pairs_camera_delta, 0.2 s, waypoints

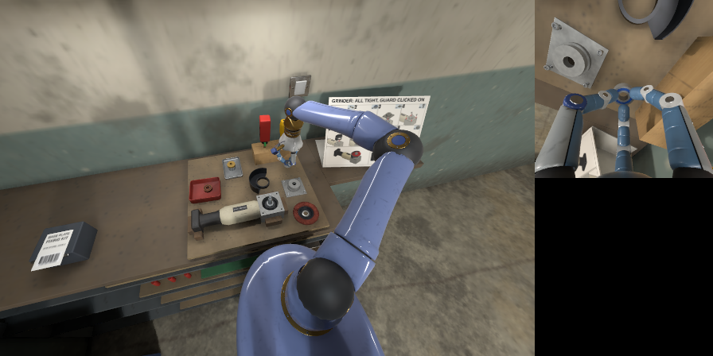R 88 -73 845, -1 61 79, -23 -77 59, 20, tips 0 -18 145, 18 8 145, -15 8 145. Base. Head -14 52. Camera 696, 0 -62 -78

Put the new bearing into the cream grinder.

position x=-34 y=+45 z=-84 rotation rx=-0.4 ry=-0.5 rz=+0.0 grip=-15 thumb thumb_x=+0 thumb_y=+7 thumb_z=-3 index index_x=-13 index_y=-5 index_z=-6 middle middle_x=+12 middle_y=-7 middle_z=-6 | base forward=+0 left=+0 turn_left=+0.0 | head pan=-0.1 tilt=+0.0
